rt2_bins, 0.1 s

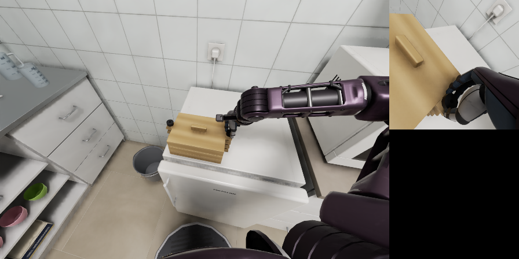R 427 -198 111, -14 2 -99, 97 -18 -14, 21, tips 9 21 104, 22 53 105, 5 55 105, -9 36 47, -18 35 43. Base. Camera 127 -15 512, 63 -11 -77, -17 -99 0

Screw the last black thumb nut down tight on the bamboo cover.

0 128 128 128 128 128 128 170 128 126 128 128 130 128 128 130 128 128 128 128 128 128 128 128 128 128
